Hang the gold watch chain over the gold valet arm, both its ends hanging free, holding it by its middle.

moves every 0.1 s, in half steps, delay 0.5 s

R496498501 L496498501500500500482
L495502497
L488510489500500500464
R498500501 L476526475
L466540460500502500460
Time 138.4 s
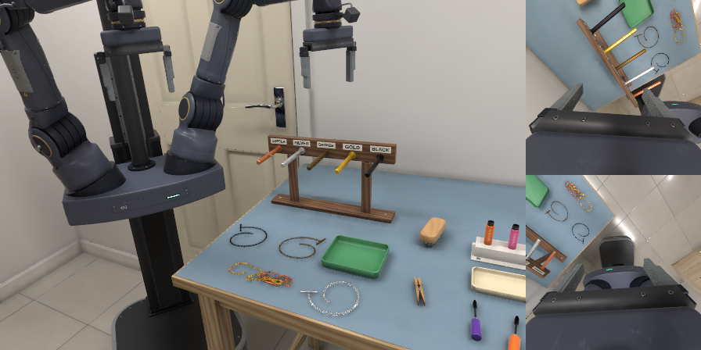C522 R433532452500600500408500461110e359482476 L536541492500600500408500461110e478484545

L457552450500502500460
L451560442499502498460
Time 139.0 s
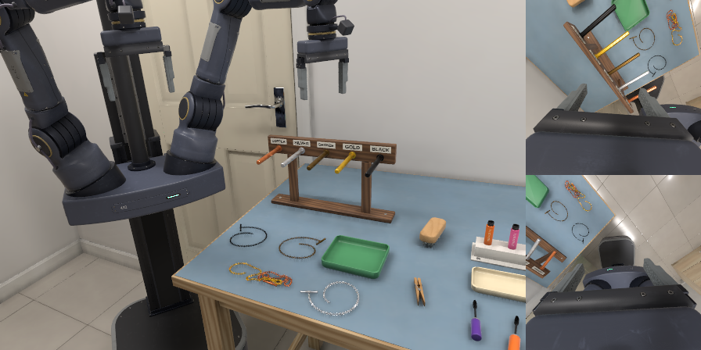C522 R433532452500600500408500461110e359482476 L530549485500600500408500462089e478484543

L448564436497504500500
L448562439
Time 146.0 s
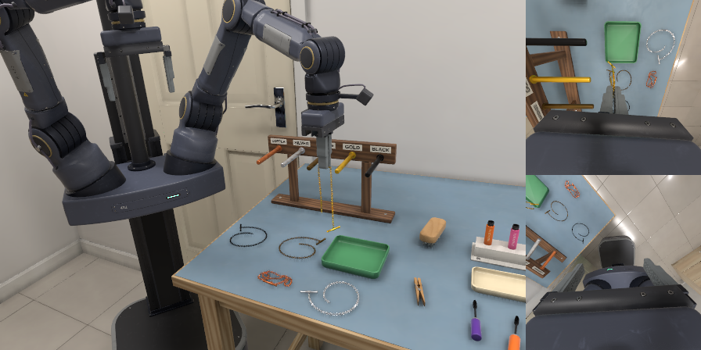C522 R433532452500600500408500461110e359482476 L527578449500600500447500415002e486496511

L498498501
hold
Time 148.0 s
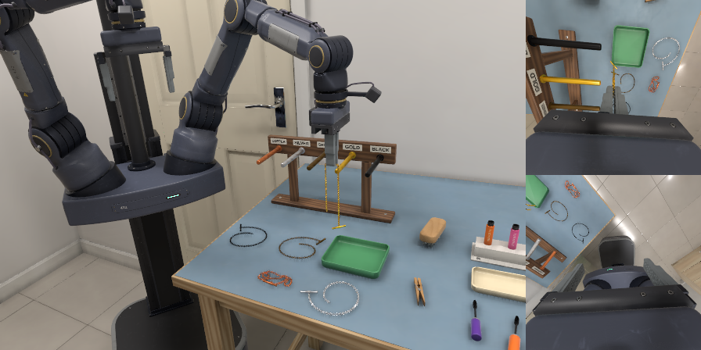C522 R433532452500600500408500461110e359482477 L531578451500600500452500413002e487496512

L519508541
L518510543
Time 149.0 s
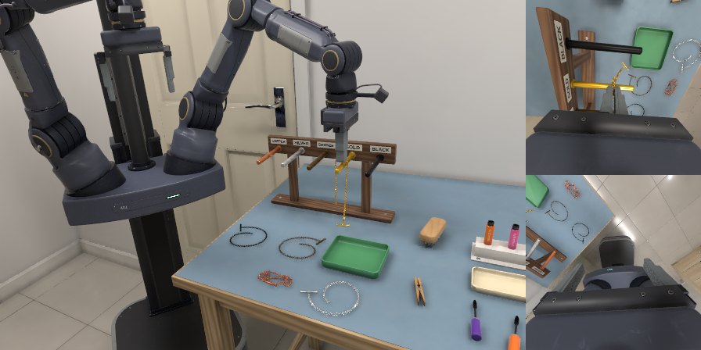C522 R433532452500600500408500461110e359482476 L539583467499600500452500412002e489494520

hold
hold
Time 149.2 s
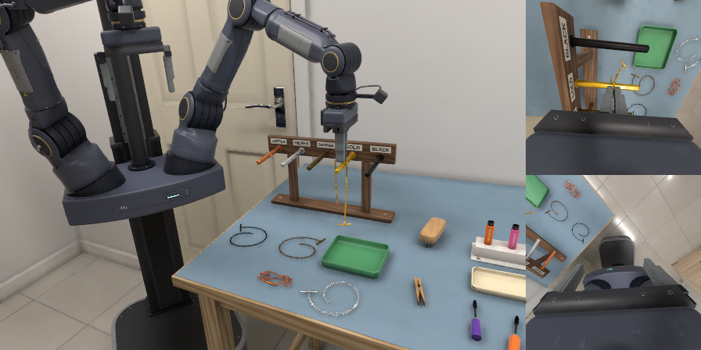C522 R433532452500600500408500461110e359482476 L539583468499600500452500412002e489494521

hold
hold
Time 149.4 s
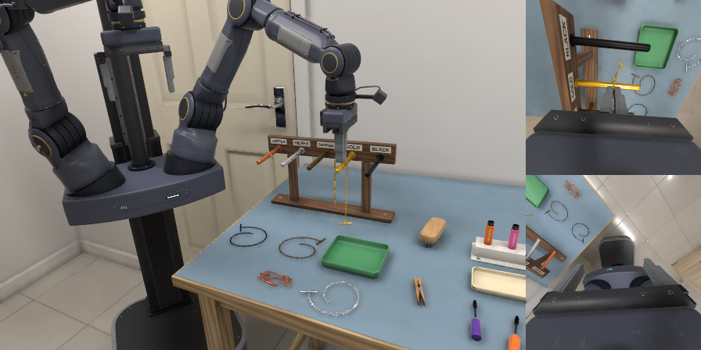C522 R433532452500600500408500461110e359482476 L539584469500600500452500412002e489494521

L496498501
hold
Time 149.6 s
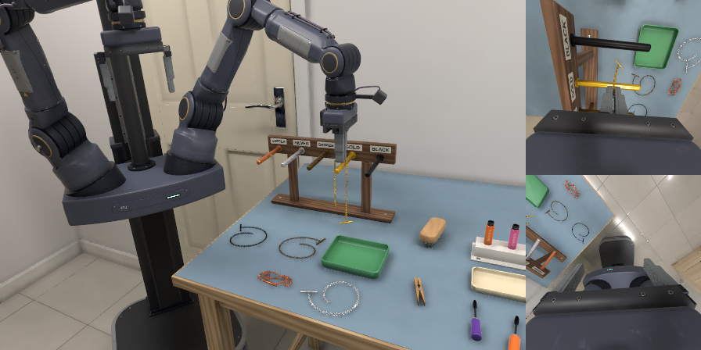C522 R433533452500600500408500461110e359482476 L539584469500600500452500412002e489494521

hold
hold
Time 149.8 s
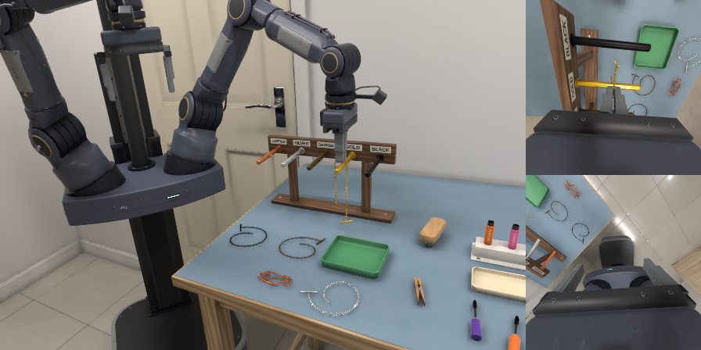C522 R433533452500600500408500461110e359482476 L539584469500600500452500412002e489494521

hold
L497498500499500498534
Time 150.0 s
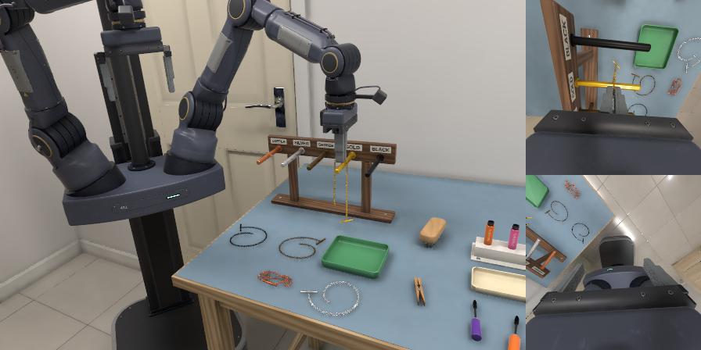C522 R433533452500600500408500461110e359482476 L538584469499600500452500412002e489494521

hold
hold
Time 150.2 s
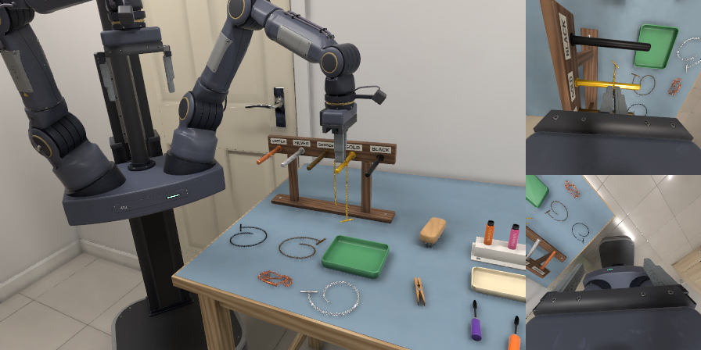C522 R433532452500600500408500461110e359482476 L538584469500600500452500412002e489494521

hold
hold
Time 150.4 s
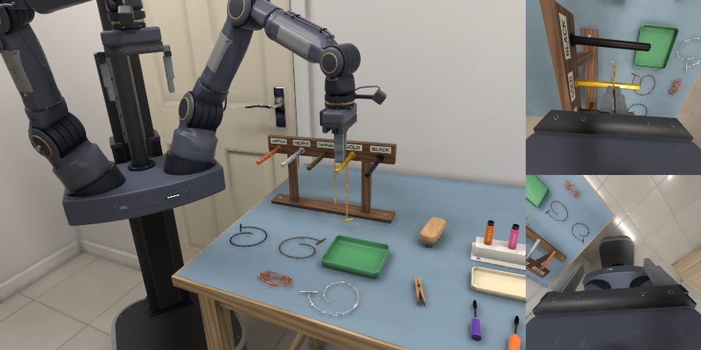C522 R433532452500600500408500461110e359482476 L538584469500600500452500412002e489494521

hold
hold
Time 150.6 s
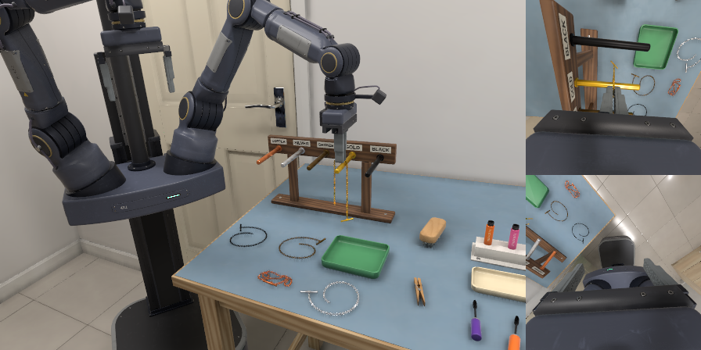C522 R433532452500600500408500461110e359482476 L538584469500600500452500412002e489493522

hold
L496490501
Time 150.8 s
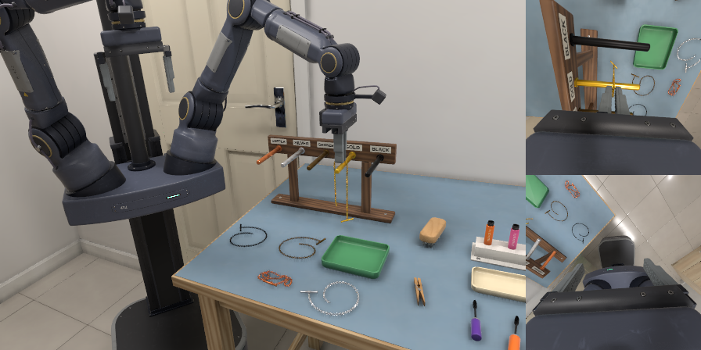C522 R433532452500600500408500461110e359482476 L538584469500600499452500412013e489493522

L496478501
L494458492
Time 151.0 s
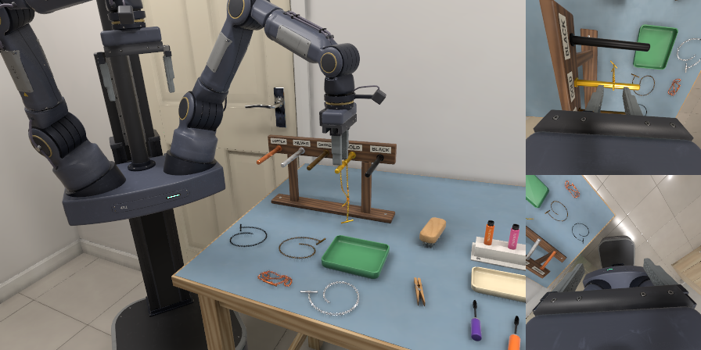C522 R433532452500600500408500461110e359482476 L538584469500600499452500412036e489493522

L486438478
L476426463
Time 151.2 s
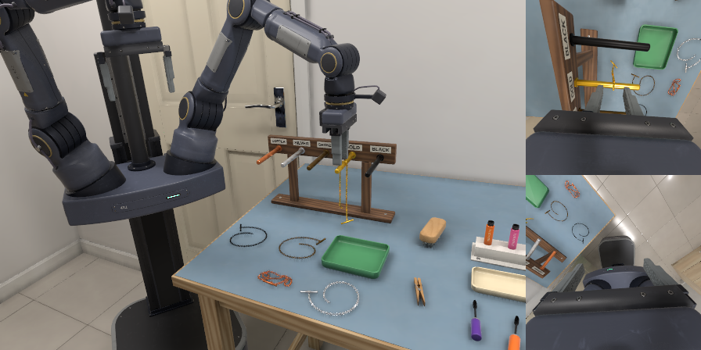C522 R433532452500600500408500461110e359482476 L538584469500600499452500412036e489493522

L470424449
L471438451
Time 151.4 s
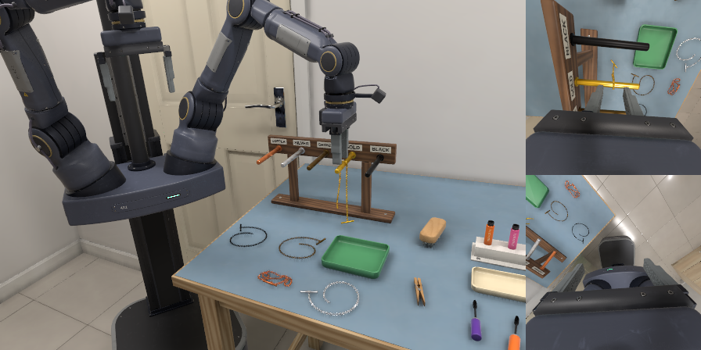C522 R433533452500600500408500461110e359482476 L538582469500600499452500412036e489493522

L479458466
L486476480
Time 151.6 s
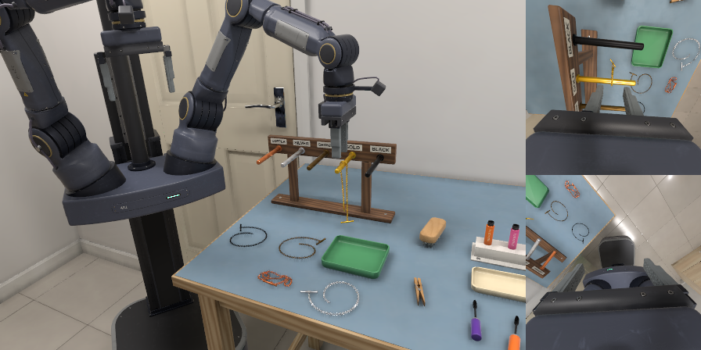C522 R433532452500600500408500461110e359482476 L537577467500600499452500412036e488492522

hold
hold
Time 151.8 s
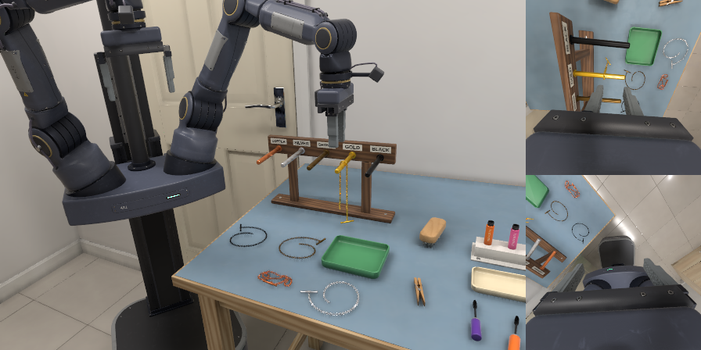C522 R433532452500600500408500461110e359482476 L535569462500600499452499412036e486492522

L498498501
hold
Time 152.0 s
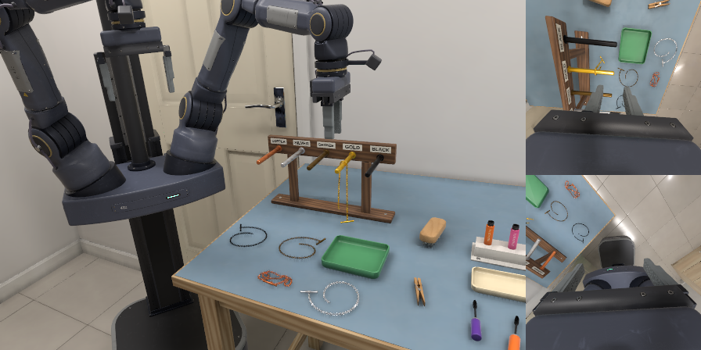C522 R433533452500600500408500461110e359482476 L532563457500600499452500412036e485492520

hold
hold
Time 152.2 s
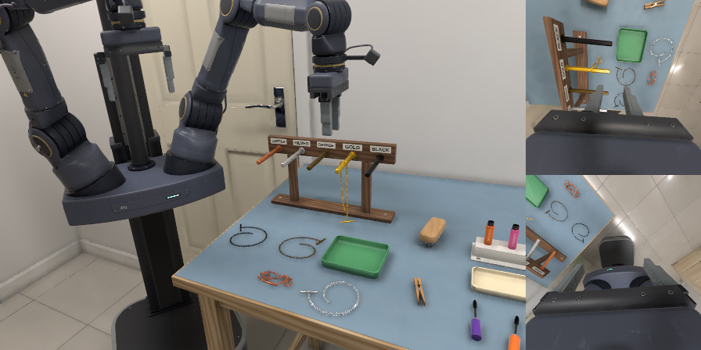C522 R433533452500600500408500461110e359482476 L531561456500600500452500412036e485492519

hold
hold
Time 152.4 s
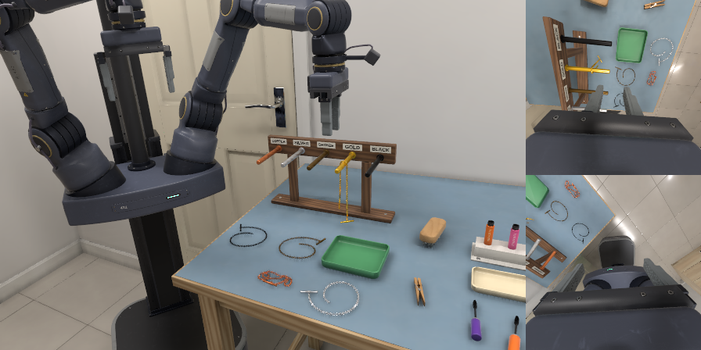C522 R433532452500600500408500461110e359482476 L531561456500600500452500412036e485492519

hold
hold
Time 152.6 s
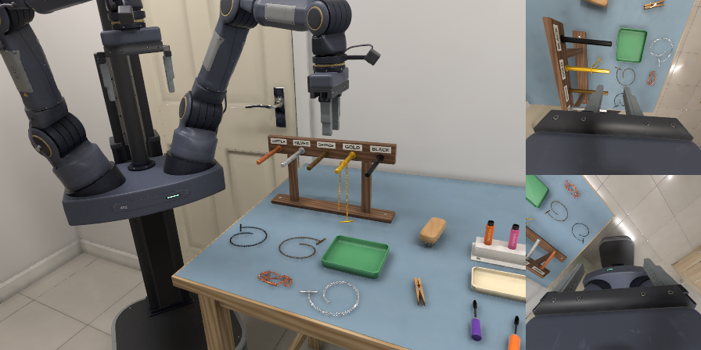C522 R433532452500600500408500461110e359482477 L531561456500600500452500412036e485492518

hold
hold
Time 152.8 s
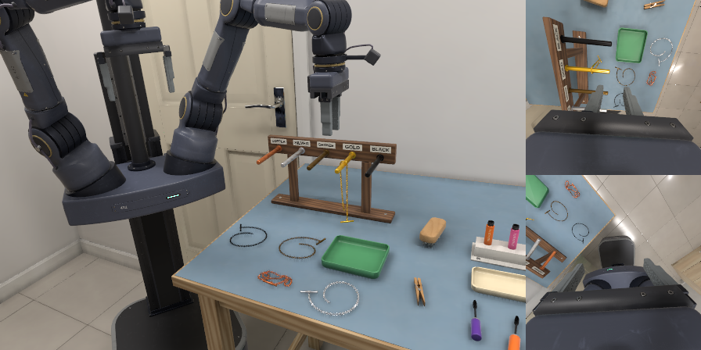C522 R433532452500600500408500461110e359482477 L531561456500600500452500412036e485492518

hold
hold
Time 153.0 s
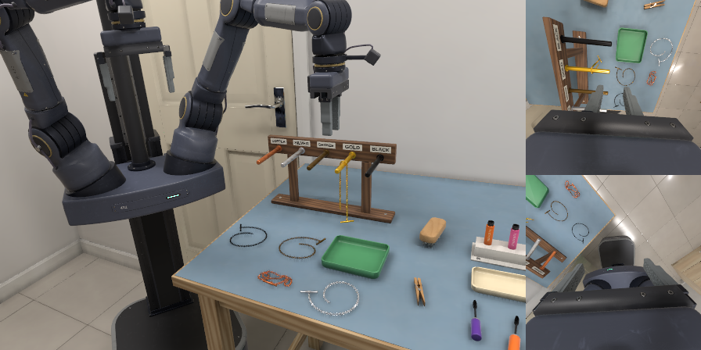C522 R433532452500600500408500461110e359482477 L531561456500600500452500412036e485492518

hold
hold
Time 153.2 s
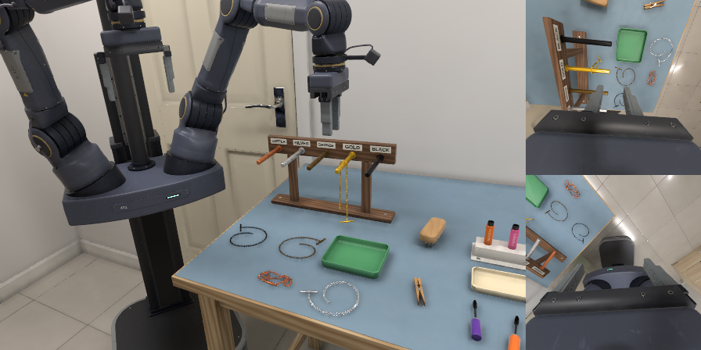C522 R433532452500600500408500461110e359482477 L531561456500600500452500412036e485492518

hold
hold
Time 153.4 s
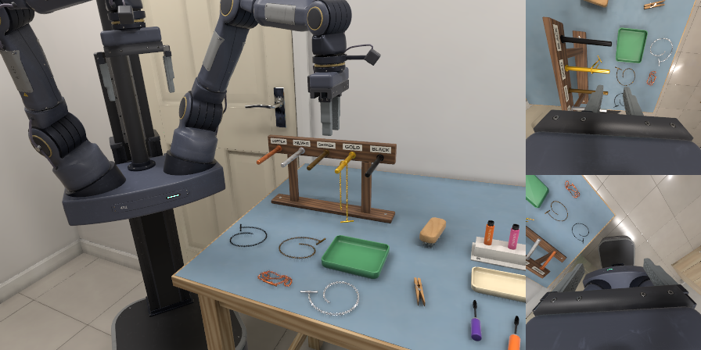C522 R433532452500600500408500461110e359482477 L531561456500600500452500412036e485492518

hold
hold
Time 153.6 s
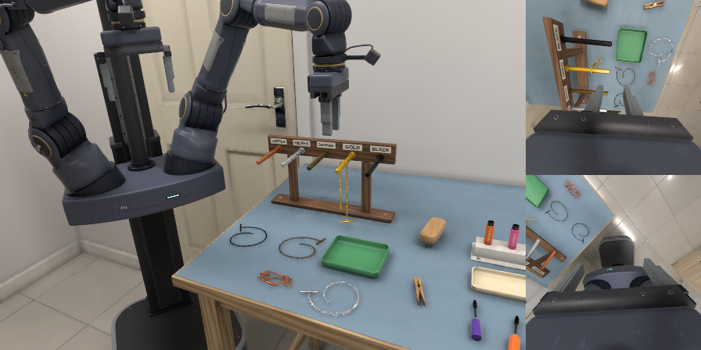C522 R433532452500600500408500461110e359482477 L531561456500600500452500412036e485492518

hold
hold
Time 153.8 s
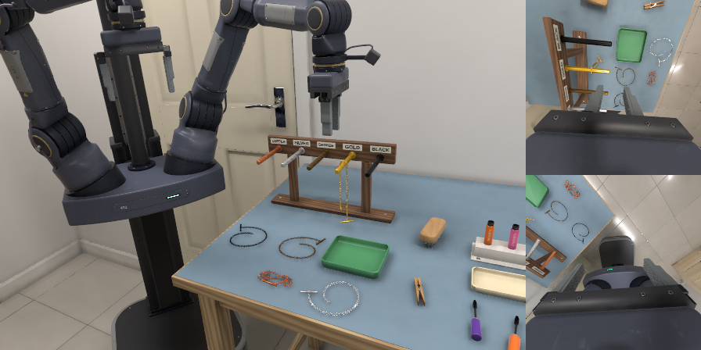C522 R433532452500600500408500461110e359482477 L531561456500600500452500412036e485492518

hold
hold
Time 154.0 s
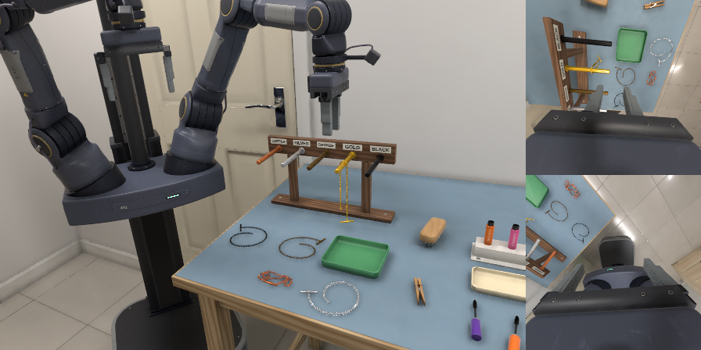C522 R433532452500600500408500461110e359482477 L531561456500600500452500412036e485492518

hold
hold
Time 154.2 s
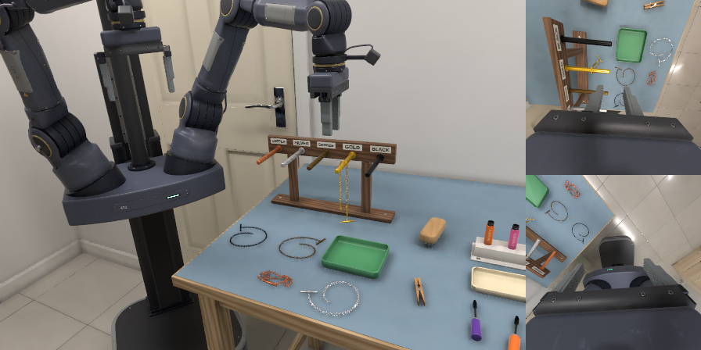C522 R433532452500600500408500461110e359482477 L531561456500600500452500412036e485492518

hold
hold
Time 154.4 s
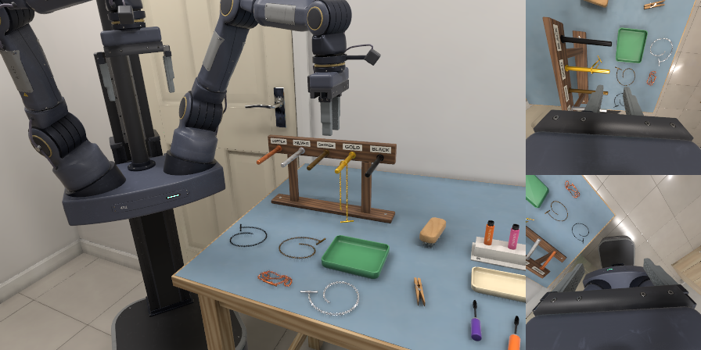C522 R433532452500600500408500461110e359482477 L531561456500600500452500412036e485492518

hold
hold
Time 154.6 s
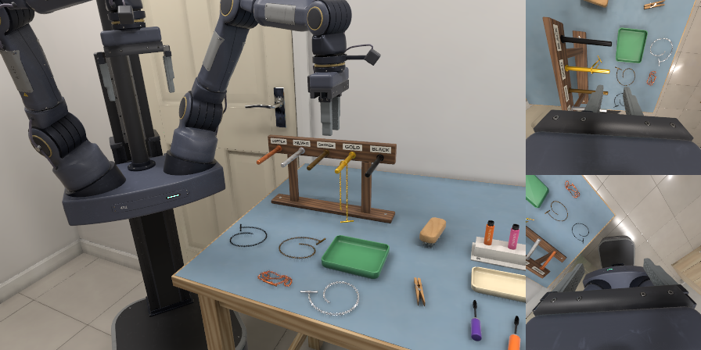C522 R433532452500600500408500461110e359482477 L531561456500600500452500412036e485492518

done
